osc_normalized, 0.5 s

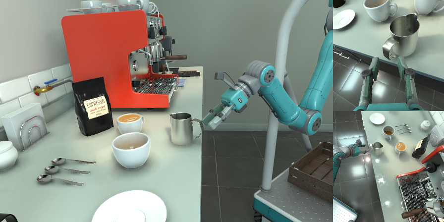R 984 -108 73, 79 -21 -58, -36 -92 -16, 40. Camera 1482 363 373, -54 -77 -35, -81 59 -6

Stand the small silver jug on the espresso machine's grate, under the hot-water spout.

[-0.035, -0.115, 0.047, 0.157, -0.094, 0.794, 0.58]
